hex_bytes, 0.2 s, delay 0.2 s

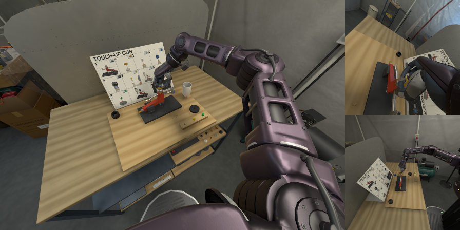R -48 339 456, 0 100 -1, -100 0 -7, 5, tips 14 26 91, 16 50 92, 5 38 53, -9 36 47, -18 35 43. Base. Camera 1380, 0 77 64, 100 0 0

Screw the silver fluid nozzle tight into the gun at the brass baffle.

7ED81683A7FE8077E7FFF800800800800800800800800800800800800800800800800800800
